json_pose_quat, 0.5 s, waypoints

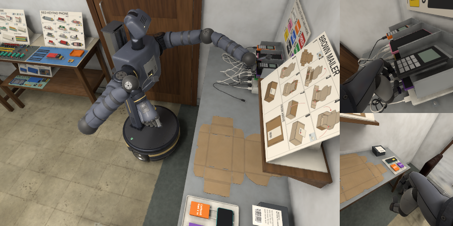R 416 -399 1041, 24 24 -94, 71 -70 0, 13, tips 17 28 106, 17 67 108, 6 43 74, -10 40 66, -22 39 60. L 710 290 907, 29 12 -95, 32 -95 -2, 2, tips 17 -35 106, 18 -58 108, 6 -46 63, -10 -43 55, -22 -42 50. Base. Camera 768 -862 1804, -34 54 -77, 88 46 -6
{"right": {"position": [0.416, -0.399, 1.041], "rotation": [0.067, -0.909, -0.379, -0.160], "gripper": 0.013, "thumb": [0.017, 0.028, 0.106], "index": [0.017, 0.067, 0.108], "middle": [0.006, 0.043, 0.074], "ring": [-0.010, 0.040, 0.066], "little": [-0.022, 0.039, 0.060]}, "left": {"position": [0.710, 0.290, 0.907], "rotation": [0.035, -0.974, -0.159, -0.156], "gripper": 0.002, "thumb": [0.017, -0.035, 0.106], "index": [0.018, -0.058, 0.108], "middle": [0.006, -0.046, 0.063], "ring": [-0.010, -0.043, 0.055], "little": [-0.022, -0.042, 0.050]}, "base": [0.000, 0.000, 0.000]}

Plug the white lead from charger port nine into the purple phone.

{"right": {"position": [0.419, -0.398, 1.040], "rotation": [0.067, -0.909, -0.379, -0.158], "gripper": 0.014, "thumb": [0.017, 0.027, 0.106], "index": [0.017, 0.068, 0.107], "middle": [0.006, 0.044, 0.073], "little": [-0.021, 0.039, 0.060]}, "left": {"position": [0.715, 0.292, 0.905], "rotation": [0.034, -0.974, -0.159, -0.155], "gripper": 0.009, "thumb": [0.017, -0.029, 0.106], "index": [0.018, -0.063, 0.108], "ring": [-0.011, -0.043, 0.056], "little": [-0.021, -0.041, 0.051]}, "base": [0.000, 0.000, -0.001]}
